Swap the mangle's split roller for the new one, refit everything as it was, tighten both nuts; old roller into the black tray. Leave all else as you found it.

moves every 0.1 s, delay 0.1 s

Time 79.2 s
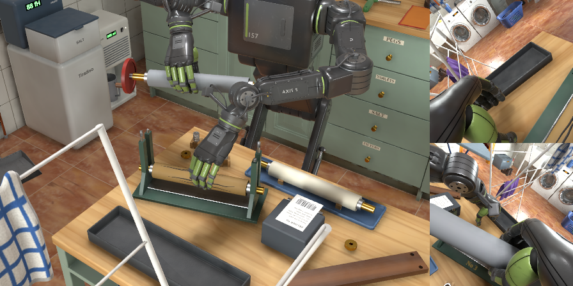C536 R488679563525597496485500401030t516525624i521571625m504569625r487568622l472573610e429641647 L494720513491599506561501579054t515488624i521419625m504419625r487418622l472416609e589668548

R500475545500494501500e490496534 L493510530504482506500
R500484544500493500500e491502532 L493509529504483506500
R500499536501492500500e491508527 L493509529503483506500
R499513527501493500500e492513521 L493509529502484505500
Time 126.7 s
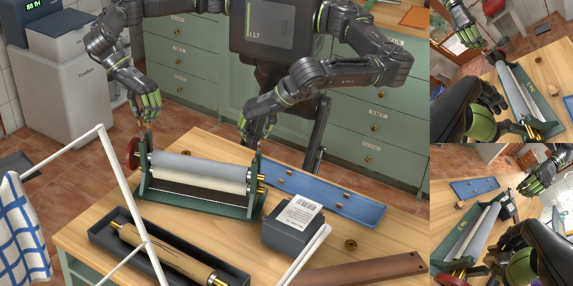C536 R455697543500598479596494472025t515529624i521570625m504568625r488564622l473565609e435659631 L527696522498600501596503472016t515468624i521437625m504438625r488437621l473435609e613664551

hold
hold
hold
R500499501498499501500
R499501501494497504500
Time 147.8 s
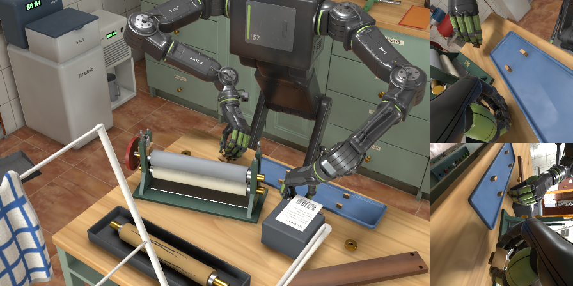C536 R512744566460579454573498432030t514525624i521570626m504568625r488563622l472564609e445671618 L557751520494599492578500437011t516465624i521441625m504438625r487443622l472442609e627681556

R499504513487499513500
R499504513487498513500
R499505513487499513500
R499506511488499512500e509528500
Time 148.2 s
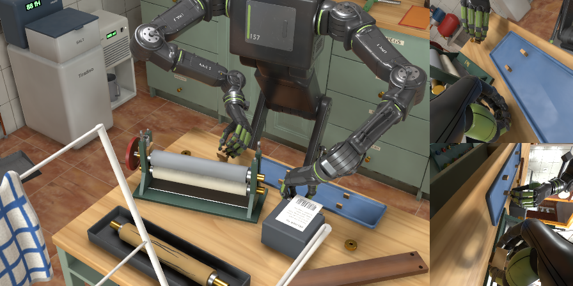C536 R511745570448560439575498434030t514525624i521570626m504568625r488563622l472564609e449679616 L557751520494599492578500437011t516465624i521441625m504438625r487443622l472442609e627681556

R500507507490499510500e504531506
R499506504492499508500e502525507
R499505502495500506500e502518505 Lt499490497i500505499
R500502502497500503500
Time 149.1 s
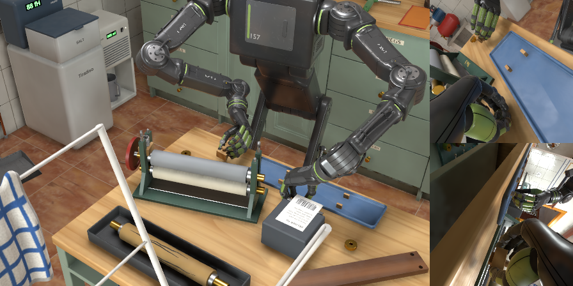C536 R511748572441541430576499435030t514525624i521570626m504568625r488563622l472564609e452693618 L557751520494599492578500437011t515465624i521441625m504438625r487443622l472442609e627680556

R499504501e497508506
R499505501e498510507
R500505501e498508506
R500504501
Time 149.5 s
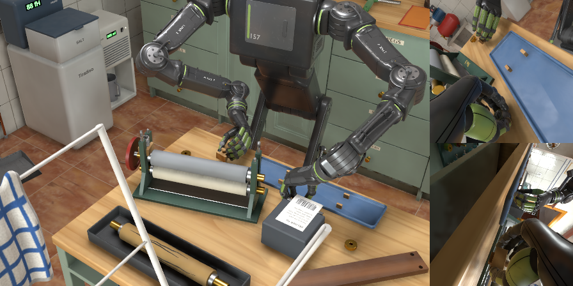C536 R510750572441541430576499435030t514525624i521570626m504568625r488563622l472564609e451697620 L557751520494599492578500437011t515465624i521441625m504438625r487443622l472442609e627680556

R499503501
R500502502t503519495
R500502501
R500502501
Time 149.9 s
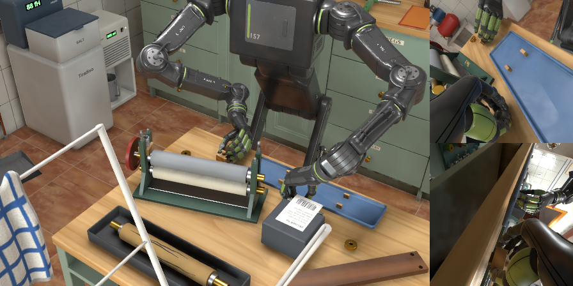C536 R510752572441541430576499435030t514525624i521570626m504568625r488563622l472564609e451698621 L557751520494599492578500437011t515465624i521441625m504438625r487443622l472442609e627680556

R499502501
R499502501
R500499501 Li500504498m500507497
hold
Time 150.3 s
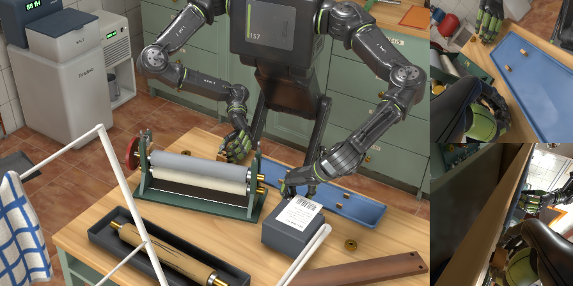C536 R510753572441541430576499435029t514525624i521570626m504567625r488563622l472564609e451698621 L557751520494599492578500437011t515465624i521441625m504438625r487443622l472442609e627680556

hold
R499499501
hold
hold
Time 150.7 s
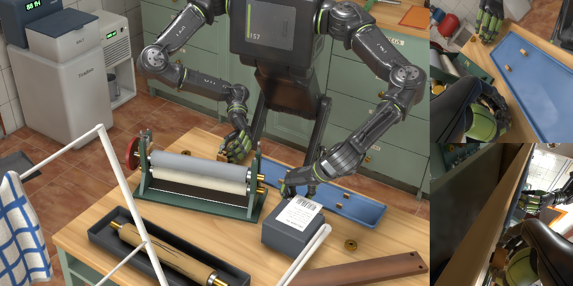C536 R511753572441541430576499435029t514525624i521570626m504567625r488563622l472564609e451698621 L557751520494599492578500437011t515465624i521442624m504438625r487443622l472442609e627680556

Rt504517496i500486497m500497499
Rt502508499i500494499m500499500
Rt500499500i500501500m500501500
R499499501t499497500i499502500m500503500r500503500l500503500
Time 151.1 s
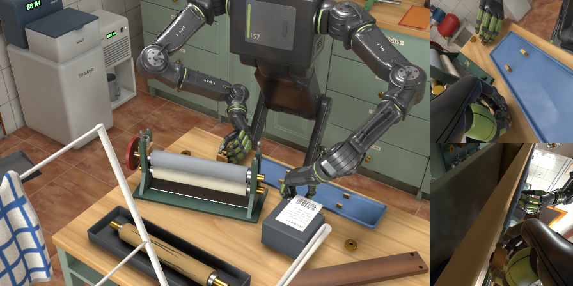C536 R510752572441541430576499435029t514524624i521570626m504567625r488563622l472564609e451698621 L557751520494599492578500437011t515465624i521442624m504438625r487443622l472442609e627680556

Rt500496500i500504500m500505500r500505500l500505500
Rt500488500i500512499m500513500r500515500l499517501 Li500503500
Rt501489500m500512500l499517500
Ri500507500r500513500l500513499
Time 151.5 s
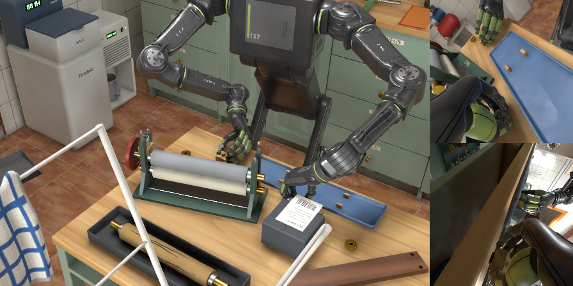C536 R510752572441541430576499435042t514519624i521576626m504574625r488569622l472572610e451698621 L557751520494599492578500437011t515465624i521441625m504438625r487443622l472442609e627680556

Rt501498500i500501500
hold
Rr500502500
L500495502
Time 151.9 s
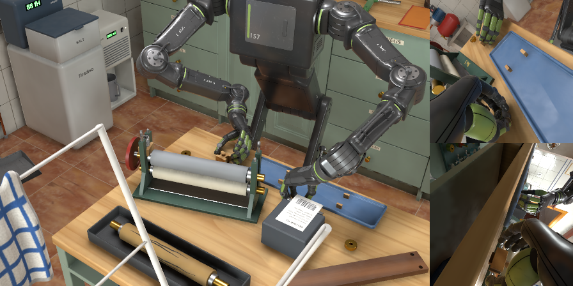C536 R510752572441541430576499435056t515511624i521583625m504582625r488582622l472584609e451698621 L557751520494599492578500437010t515465624i522442625m504438625r487443622l472442609e627680556

L501489502
L501484504500499500500
L501482507500497500500
L503479515500493500500
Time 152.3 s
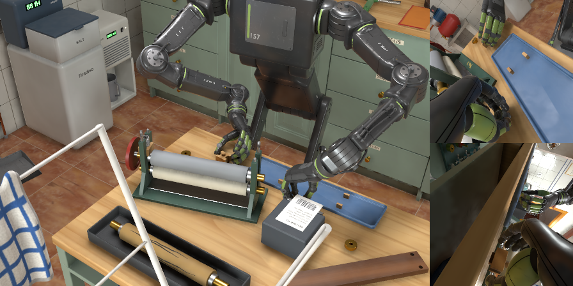C536 R510752572441541430576499435056t515512624i521582625m504582625r488583622l472584609e451698621 L557747521494599492578500438010t515465624i522442625m504438625r487443622l472442609e628679556

R500498501 L505476523499487500500
R500494502 L502476528499483500500
R501488502 L498479529500482501500i499503498
R500482502501500499500 L491484527500481501500t500488496i499504498m500508497
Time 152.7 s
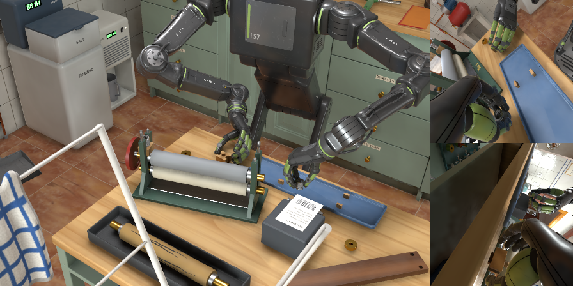C536 R511751572441541430576499435056t515512624i521582625m504582625r488583622l472584609e451697621 L559737530496599490589499455010t515465624i522442625m504438625r487443622l472442609e642673563

R499477502 L484490523499481500500t501486495i499505498e509489505
R493478502504501496500 L480495521500481500500t501484494i500506498m501508496
R487484503507503492500 L479496521500481500500
R481486503510504488500e476476515 L479496521499480500500t500487496m501509496r500501500
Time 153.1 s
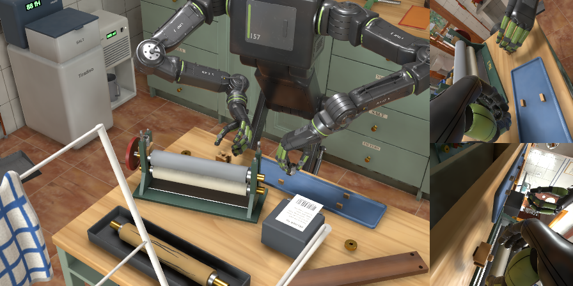C536 R509743573442547433575499434056t515512624i521582625m504582625r488583622l472585609e445691623 L552734540499599489598499482010t515464623i522442625m504438625r487443622l472442609e644669564

R479486503512504486500 L478496521499480500500t500486495i499507498m500510496
R477486504512504486500 L478495521500481501500t500485495
R476487504512504486500t500503500i500498500m500498500r500498500l500498500 L479496521500481501500i499506498m501510496
R473487505513504485500t500505500i500495500m500495500r500495500l500495500 L478497521499480500500
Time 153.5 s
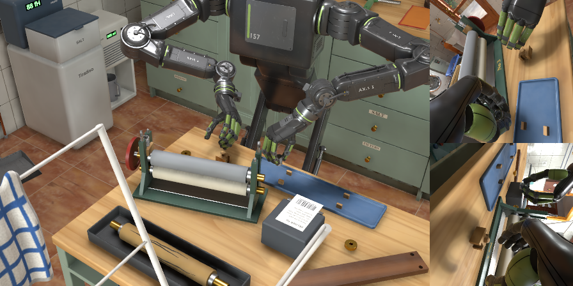C536 R501739574449565444572497430056t515512624i521582625m504582625r488583622l472585609e437683630 L544732548502599488600499507009t515464623i521442625m503438625r487444622l472442609e641668562

R471487507513504485500t500505500i500495500l500495500e475469538 L476496521499480500500
R467488509512504485500t500504500i500495500m500495500r500495500l500496500e477468543 L472497522499480501500
R464489511512504486500t500504500i500498500m500499500 L469498522499480501500
R463490512513504486500t500500501i500499500m500499500 L465499523499480501500
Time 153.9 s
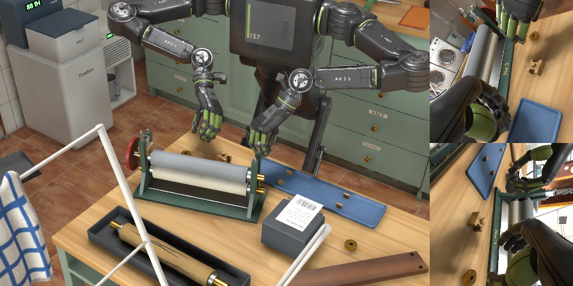C536 R489734577462584462567496425046t515517624i521577625m504577625r488578622l472579609e426670646 L534731556505599488594500535009t515464624i521442625m504438625r487444622l472442609e629671555

R463490513513503485500t500504500i500497500m500498500 L462500524499480500500
R464490512513504485500t500501500i500499500m500499500 L462500524499481500500e430510493
R466491511512504486500t500500499 L464500523499482500500e433507499
R469491510512504487500t500499500e498492525 L469501520499484500500
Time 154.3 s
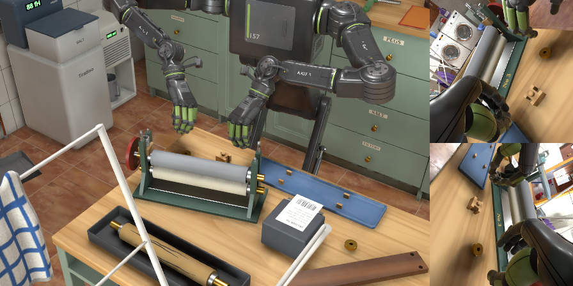C536 R474731583480596481562497421040t515520625i521574625m504575625r488576622l472578609e421659664 L518732566508599489579500561009t515464624i521442625m504438625r487444622l472442609e602676550

R470491510511503488500t500499500 L474502517499485500500
R476492509510502490500 L482504512499488501500
R485494506507502492500 L491507507499492501500t499491497i500503499m501508497
R494497503504501496500 L499507502499495500500
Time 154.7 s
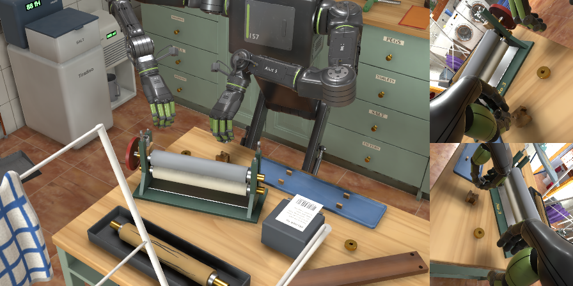C536 R460727587498600498557500418042t515518624i521575625m504575625r488576622l472578609e420658674 L506734573510599490563501578009t515464624i521442625m504438625r487444622l472442609e579681553

R499498502
Lt499490497
R501499501500500500500 L501499501
hold
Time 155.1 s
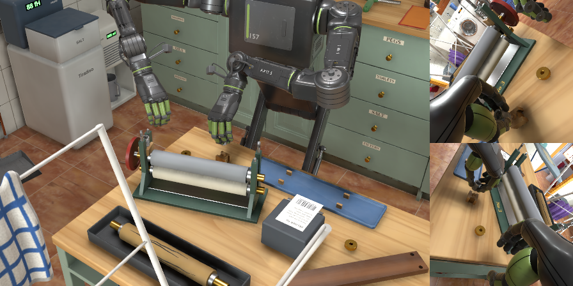C536 R459727588500600500557500418042t515518624i521575625m504575625r488576622l472578609e420659675 L506735573511599490560501580010t515465624i522442625m504438625r487444622l472442609e578681553

R501499500
hold
L502499500
R503499500 L503499499
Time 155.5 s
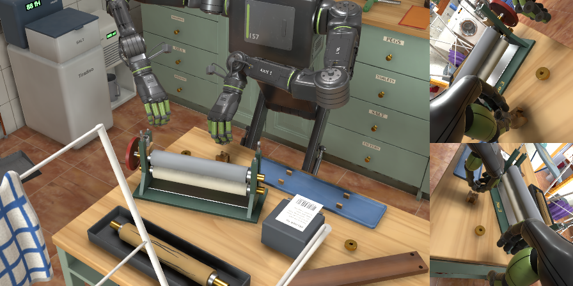C536 R459727587500600500557500418042t515518624i521575625m504575625r488576622l472578609e420659675 L506735573511599490561501580010t515465624i522442625m504438625r487444622l472442609e578681553

R504499499
L502499500
hold
hold
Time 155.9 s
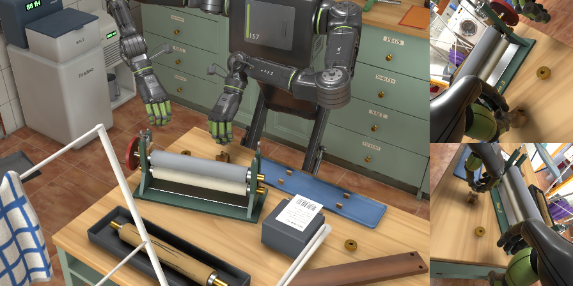C536 R459727587500600500557500418042t515518624i521575625m504575625r488576622l472578609e420658674 L506735573511599490561501580010t515465624i522442625m504438625r487444622l472442609e579681553

hold
R501498501 L501501499501500501500t501489497
L501502498501500502500
L502503496501500503500
L502503496502500503500
L502504496502500503500
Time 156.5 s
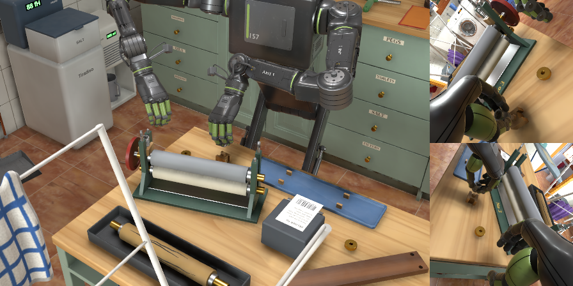C536 R459727587500600500557500418042t515518624i521575625m504575625r488576622l472578609e420658674 L506736572508599491561502579010t515465624i522442625m504438625r487444622l472442609e581682553

L501503497501500503500
L502503497501500503500
L501504499
L501505500
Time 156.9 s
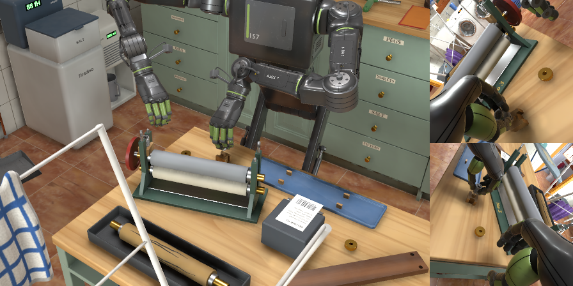C536 R459727587500600500557500418042t515518624i521575625m504575625r488576622l472578609e420658674 L506738571504600494561503580010t515465624i522442625m504438625r487444622l472442609e584684552

L501505501
L501505500
L501504500
L502504501
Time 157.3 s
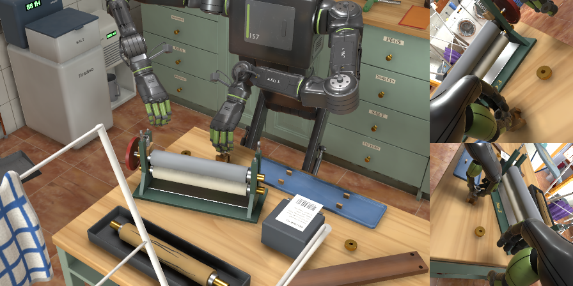C536 R459727587500600500557500418042t515518624i521575625m504575625r488576622l472578609e420658674 L506741570504600494560503580010t515465624i522442625m504438625r487444622l472442609e585686553

L502504501
L501504500
L501503500
L501503501
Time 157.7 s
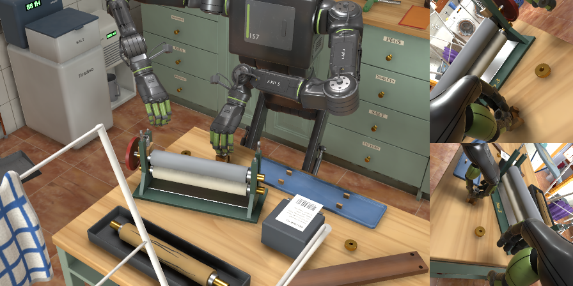C536 R459727587500600500557500418042t515518624i521575625m504575625r488576622l472578609e420658674 L506743570504600494560503580010t515465624i522442625m504438625r487444622l472442609e585687553

hold
hold
Lt500491497i499502499m500507497
Lt500497499i500501500m500503499
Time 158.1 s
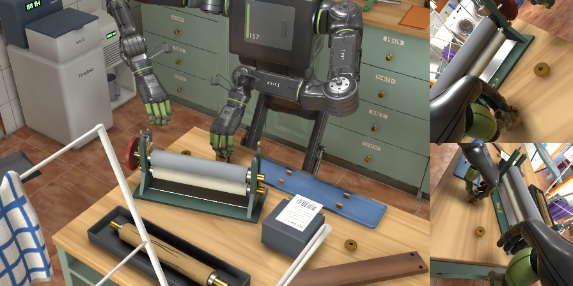C536 R459727587500600500557500418042t515518624i521575625m504575625r488576622l472578609e420658674 L506744571504600494560503580010t515465624i522442625m504438625r487444622l472442609e585688553

Lt500501500i500499500m500499500r500499500l500499500
Lt500503500i500497500m500497500r500497500l500497500
Lt500505500i500495500m500495500r500494500l500494500
Lt500516500i500484500m500486500r500483500l500487501
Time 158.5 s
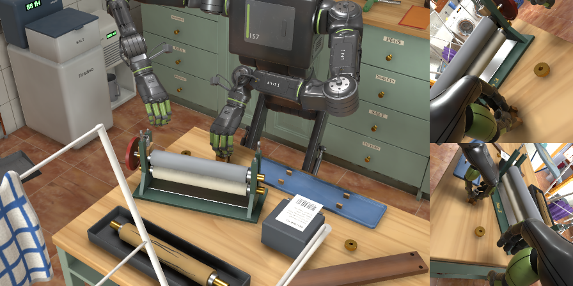C536 R459727587500600500557500418042t515518624i521575625m504575625r488576622l472578609e420658674 L506744571504600494560503580015t515467624i522440625m504435625r487442622l472440609e585687553

Lt500513500i500487500m500490500l498484500
Lr500488500l500489500
Ll501494499
hold
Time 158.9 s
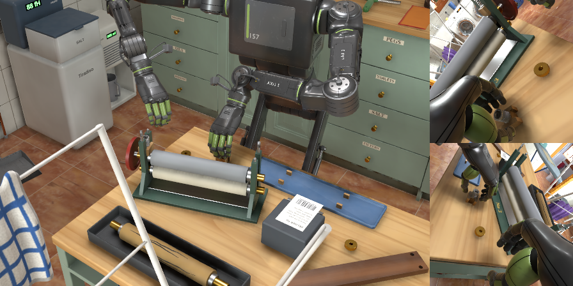C536 R459727587500600500557500418042t515518624i521575625m504575625r488576622l472578609e420658674 L506744571504600494560503580040t515481624i522426625m504425625r487426622l471424610e585688553

hold
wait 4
L502500499501500501500
L502502499502500502500
L502506499503500503500e508502499
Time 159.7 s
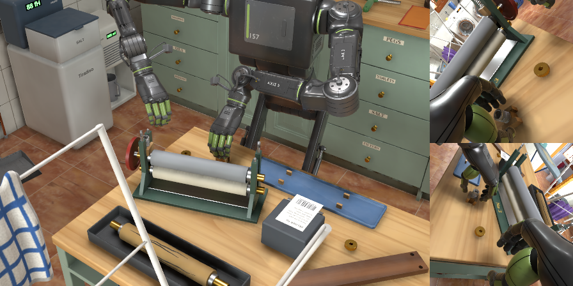C536 R459727587500600500557500418042t515518624i521575625m504575625r488576622l472578609e420658674 L506744570503600494560502580041t515481624i522426625m504425625r487425622l473423609e585688553

L502509499502500504500t500495500i499503500m500504500r500505500l500505500e508504500
L502511499501500503500t500488500i499510500m500512500r500512500l500512500
L502510500i500510500m500512500
L501506500t500498500i500499500m500500499r500504500l500503500
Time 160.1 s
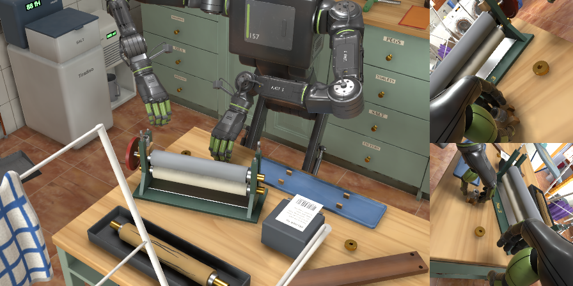C536 R459727587500600500557500418042t515518624i521575625m504575625r488576622l472578609e420658674 L506749570499600498560503580029t515475624i521431625m504431626r487433622l472431609e588690553

Lt501489497i500502499m500499499l500499500
Lt502478493i499508498m500502498
Lt503474491i499513497m500506498
Lt502477492i499515496m500508498
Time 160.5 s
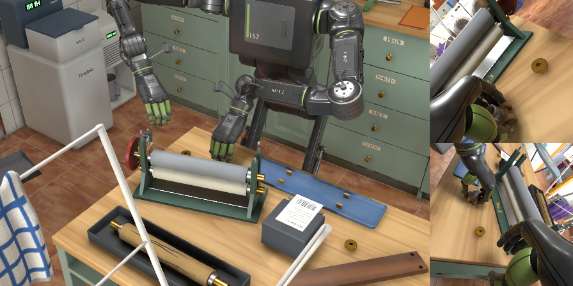C536 R459727587500600500557500418042t515518624i521575625m504575625r488576622l472578609e420658674 L506750570499600498560503580027t515472623i521429625m504430625r487434622l472432609e588691553

Lt502477492i500517495m501510497r500502500l500502500
hold
hold
L502493501t502476492
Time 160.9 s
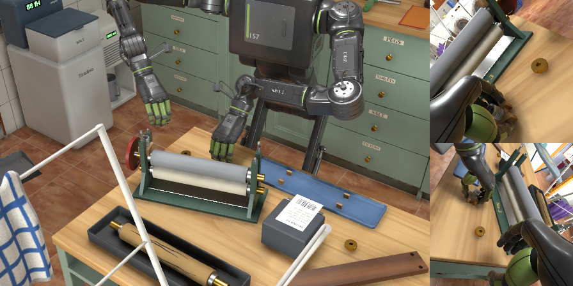C536 R459727587500600500557500418042t515518624i521575625m504575625r488576622l472578609e420658674 L506750570499600498560503580026t515472624i521430625m504430625r487436622l472434609e588691553

L502486501500501500500
L501475499500504500500
L501466497500508500500e507476493
L503461495500512500500e514471492
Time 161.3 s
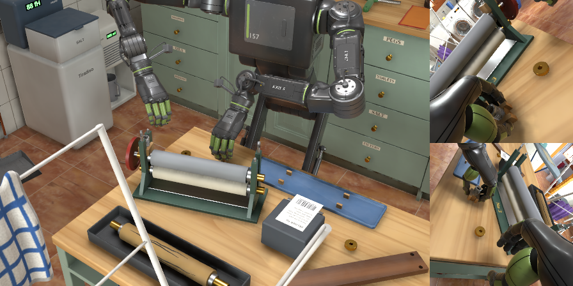C536 R459727587500600500557500418042t515518624i521575625m504575625r488576622l472578609e420658674 L506742570499600498564503577026t515472624i521430625m504430625r487436622l472434609e590685552

L505459492500516500500e521470493
L507461488500518500500e527473495
L508463484499518501500e530472497
L510465480499518501500e533474499
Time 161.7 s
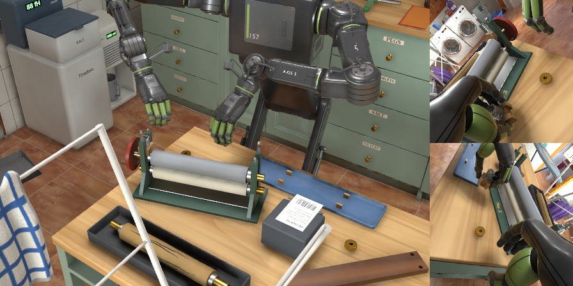C536 R459727587500600500557500418042t515518624i521575625m504575625r488576622l472578609e420658674 L508728566499600497578503562026t515472624i521430625m504430625r487436622l472434609e598675550

L511467477500518500500e532480501
Re500499499 L513469473500518500500e531484504
L514471469500518501500
L516473467500519501500
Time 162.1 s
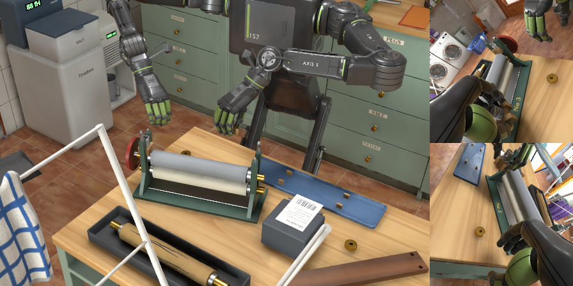C536 R459727587500600500557500418042t515518624i521575625m504575625r488576622l472578609e420658674 L513712555497600497593504536026t515472624i521430625m504430625r487436622l472434609e614664551

L516473467499519501500
L516473467499518501500
L516474467500518500500
L516474468500519500500
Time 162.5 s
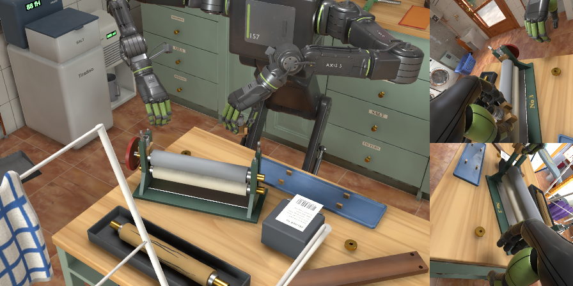C536 R459727587500600500557500418042t515518624i521575625m504575625r488576622l472578609e420658674 L519701540494600497599506510026t515472624i521430625m504430625r487436622l472434609e620663553

L516475468500519501500
L515479470499519501500
L513485473499518501500
L509498480500516500500
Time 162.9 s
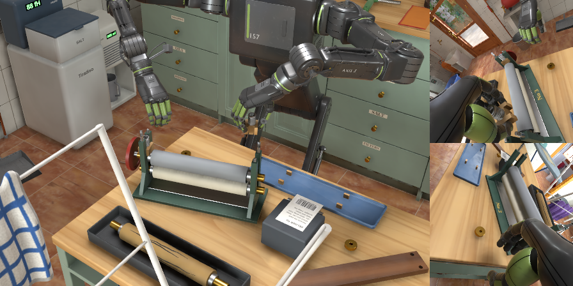C536 R459727587500600500557500418042t515518624i521575625m504575625r488576622l472578609e420658674 L525692528493600498599507485026t515472624i521430625m504430625r487436622l472434609e618663552

L506511488500514500500
L503516495499508500500
L502513499
L502507501
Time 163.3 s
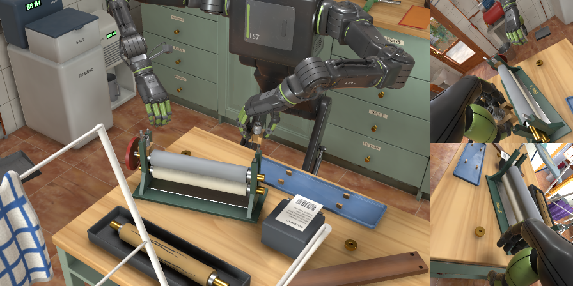C536 R459727587500600500557500418042t515518624i521575625m504575625r488576622l472578609e420658674 L527696521492600500594508466026t515472624i521430625m504430625r487436622l472434609e613666551

R501499501
hold
hold
L501499501500501500500
L501499501499501500500
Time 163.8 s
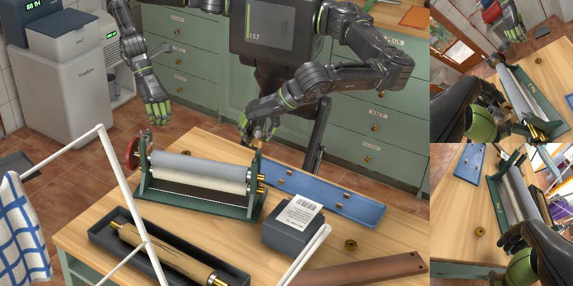C536 R459727587500600500557500418042t515518624i521575625m504575625r488576622l472578609e420658674 L528697521492600499594507467026t515472624i521430625m504430625r487436622l472434609e614667551

L501500502496500500500
L501501503492500500500
L501502503494500500500e505498501
L501503502t503476492
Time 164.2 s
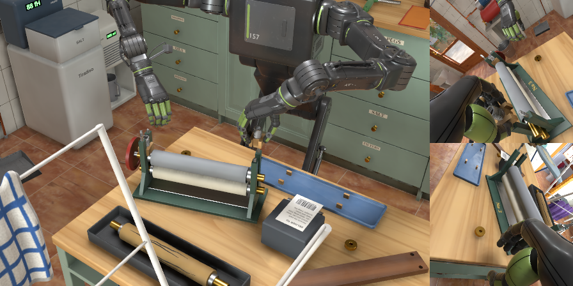C536 R459727587500600500557500418042t515518624i521575625m504575625r488576622l472578609e420658674 L528698521492599493594505466026t515472624i521430625m504430625r487436622l472434609e615666551

L501505501
L501506500
L501505500
L501504501
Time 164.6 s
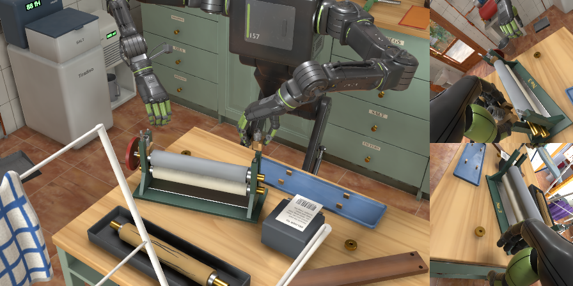C536 R459727587500600500557500418042t515518624i521575625m504575625r488576622l472578609e420658674 L528700521492599492594505466026t516472624i521430625m504430625r487436622l472434609e616667551

L501504502
L501504501
L501505501
L500505501
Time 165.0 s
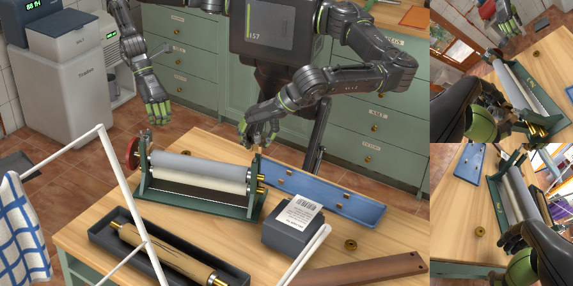C536 R459727587500600500557500418042t515518624i521575625m504575625r488576622l472578609e420658674 L528702521492599492594505466026t516472624i521430625m504430625r487436622l472434609e617668551

L500504501
L501504501
L501505501
L501505501
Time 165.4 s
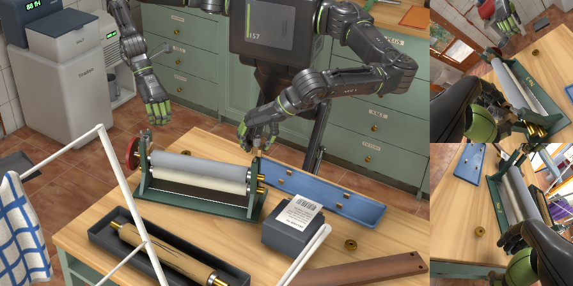C536 R459727587500600500557500418042t515518624i521575625m504575625r488576622l472578609e420658674 L528705521492599492594505466026t516472624i521430625m504430625r487436622l472434609e617669551

L501504501
L501504501
hold
hold
